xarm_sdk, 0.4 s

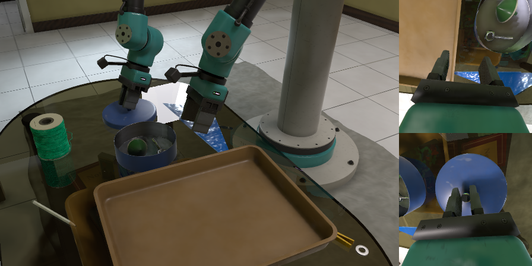R 696 -232 45, 47 -1 -88, -26 -96 -12, 20. L 735 66 122, 42 -9 -90, -46 -88 -13, 62. Camera 1300 557 592, -63 -54 -56, -65 76 0
right.set_servo_cartesian([695.8, -231.5, 45.2, -172.0, -26.9, -19.0])
right.set_gripper_position(177)
left.set_servo_cartesian([735.5, 65.8, 121.9, -171.7, -24.4, -31.0])
left.set_gripper_position(558)

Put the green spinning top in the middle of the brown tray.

right.set_servo_cartesian([695.5, -231.4, 41.6, -172.1, -27.0, -19.0])
right.set_gripper_position(2)
left.set_servo_cartesian([735.4, 64.9, 121.3, -171.6, -24.7, -30.9])
